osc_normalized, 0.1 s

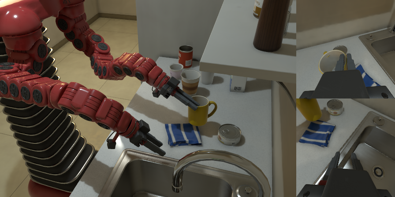R 726 -351 1000, 56 32 -76, 50 -87 0, 32. L 802 -151 1049, 88 -17 -44, -21 -98 -4, 7. Camera 931 -994 1703, -28 76 -59, 95 32 -4

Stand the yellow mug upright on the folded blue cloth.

[0.000, 0.000, 0.000, 0.000, 0.000, 0.000, 0.21, -0.048, -0.059, -0.014, 0.000, 0.000, 0.000, 0.86]
